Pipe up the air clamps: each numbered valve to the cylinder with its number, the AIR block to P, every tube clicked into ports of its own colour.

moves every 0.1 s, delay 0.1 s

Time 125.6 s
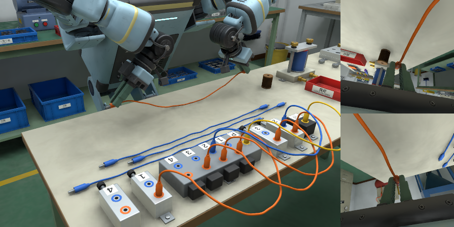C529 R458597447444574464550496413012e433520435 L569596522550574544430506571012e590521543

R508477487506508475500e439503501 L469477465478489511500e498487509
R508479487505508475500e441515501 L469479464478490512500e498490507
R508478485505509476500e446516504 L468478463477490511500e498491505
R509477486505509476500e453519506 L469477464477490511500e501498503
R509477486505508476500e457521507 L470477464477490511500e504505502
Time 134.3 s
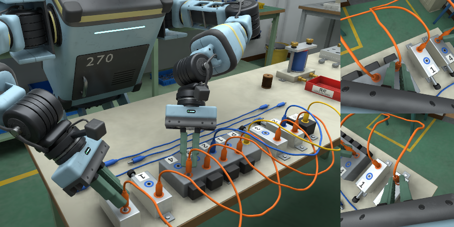C529 R478604355564576492488500401012e373549390 L510602381497577436400500505012e552544480

R499512500e500501500 L500510502
R499508500e503498499
hold
hold
hold
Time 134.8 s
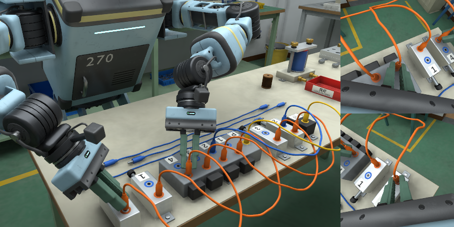C529 R477605355565576492488500401012e373549390 L510604381497576435400500505012e552546481

R499512500 L500511502
R499517500 L500517501
R499521500 L500521501
R498525500 L500525501
R498529500 L500529502
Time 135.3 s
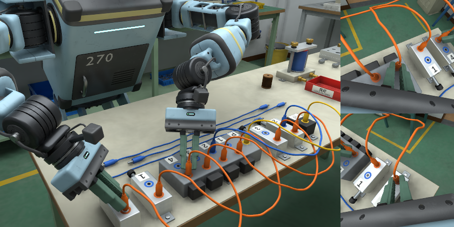C529 R477606355566574490487498401012e372550390 L510604381498574433400501505012e552547481

R498533500 L500531502
R497530500 L500530503
hold
hold
R497528500 L500528502
R498521500 L500521502
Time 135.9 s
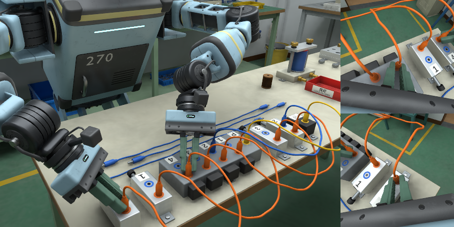C529 R477607355568573490487498401012e372552390 L510605381497573431400501505012e553549481

R499513500 L500513501e496497497
R499506500 L500506500e495494496
R500501500 L500501500e496494497
R500499500 L500499500
hold
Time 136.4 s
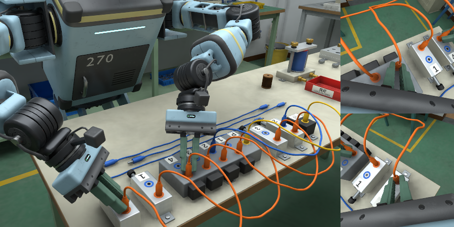C529 R477607355565576492488500401012e373551390 L510605381497576435400500505012e552546481

L500499500
hold
hold
R499500500500500500510 L500500500500500500511
R499501500 L500501500
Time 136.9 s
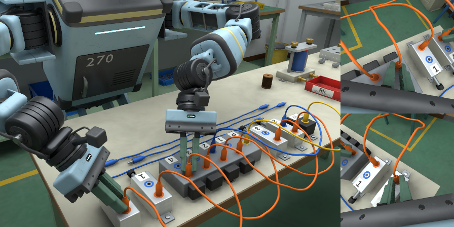C529 R478607355564576492488500401012e373550390 L510605381497577436400500505013e551546480

hold
R499501500 L500501501
R495495501 L501495505
R490488502 L501488510
R485480504 L499480516
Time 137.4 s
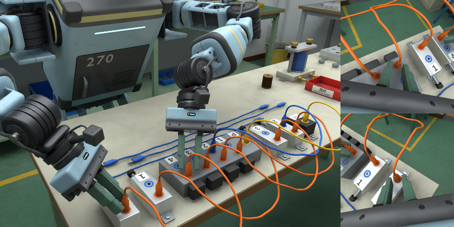C529 R476605355564576492488500401022e372550390 L511604383497577436400500505023e552545481

R482474507e481487507 L498475520
R482464512500499501500 L495467523
R484459520500498503500 L493462526502501499500
R489464529498496509500 L504467537509505495500e510469520
R495471535496492516500 L517472547515510491500e514468528
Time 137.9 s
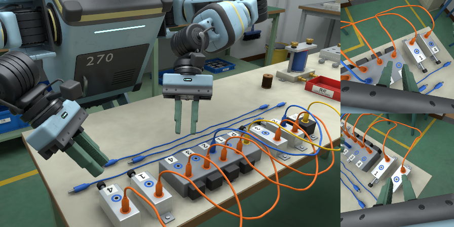C529 R467587362562578493489499401022e362544394 L508587395497578438400502506023e558535488

R502480536495489521500 L529480552519514489500e515475530
R506488534495489523500 L534488551520515489500e513482527
R506493531495489524500 L536493548521515489500e511487524
R505494530495489524500 L537494548522515488500e509489522
R505494529495489523500e544473499 L538494548522515487500e507490520
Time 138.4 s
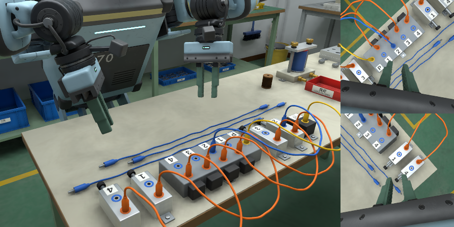C529 R468579380528596493512489401022e374531392 L524578423503595469407514535023e565523503

R506494529495489523500e546474502 L538493548521515488500e506491519
R506494528495489523500e548477505 L538493548521515488500e506491519
R506493528495489523500e549479508 L539493548521515488500e505492519
R506493528495489523500e549481511 L539493548521515487500e505493518
R506494527495490523500e550485514 L539493547521514487500e505494518
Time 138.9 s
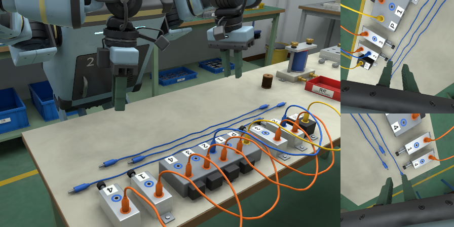C529 R471575396487598484537490408022e399518394 L544574449521598504424513564023e568518514

R506498525494490523500e550489516 L537497544522513487500e504496515
R504506523494491523500e550495517 L534506541522513486500e503500510
R502521517492493523500e551498520 L529520533521511484500e501505498
R499535511491495523500e551505522 L521534524519507482500e500511484
R497547504491497520500e547519516 L512547514515504483500e496518470
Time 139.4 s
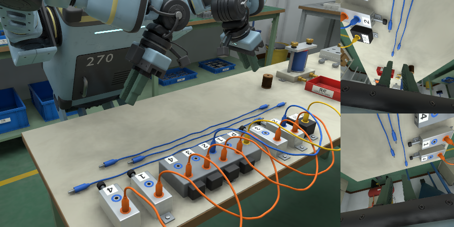C529 R473580408451580467554498416022e426513403 L562578471549581532443502582023e570517521

R496554498491499515500e537531508 L504553505511501486500e494525463
R495552496494500509500e526533503 L500551501507500491500e494527467
R496544497497500504500e516527501 L500544500503500495500
R497532499e509521499 L500532500
R498522500 L499522501
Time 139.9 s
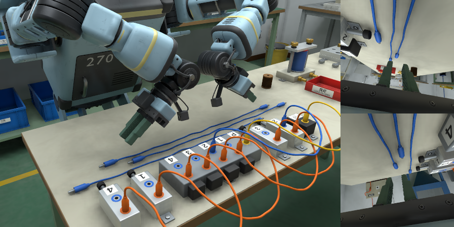C529 R470605407436564458555500417022e445527408 L564604473564564543445500583023e568530505

R499511500 L500511500
L500504500
hold
hold
R496502497 L506502504500500500495
R490504493 L512504508500499500500
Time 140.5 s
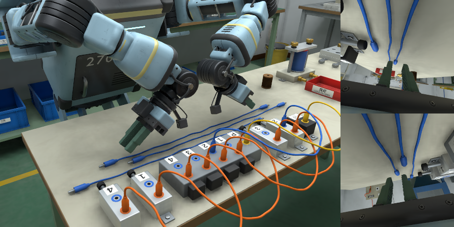C529 R470610407436564458555500417022e446531408 L564608473564564542445500583023e568534503

R484506490 L519506513500498500500
R481508489 L523508516
R483510490 L520510514500499500500
R488511492 L514510510
R494510495 L509510505
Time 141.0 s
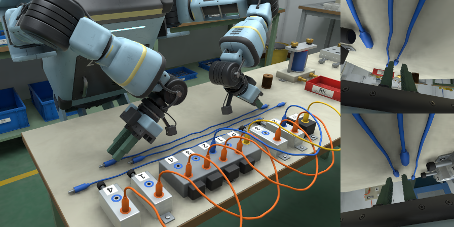C529 R462613402436564458555500417022e440531403 L573612480563564544443500582018e573535511

R497508498 L507508502
R499504500 L508505504
L510502506
R500501500 L510502507e502497507
R500502500e503500502 L510503507
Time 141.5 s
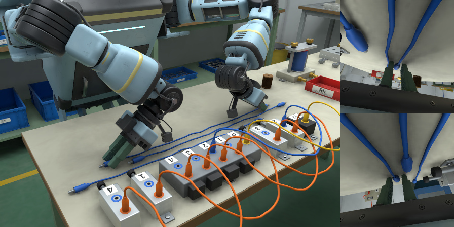C529 R460617401436564458555500417022e439533402 L578615482563564544443500582018e574537514

R500502500 L507503505
L505503503501499500500
hold
R500502500500500500478 L502503502501499500483
hold
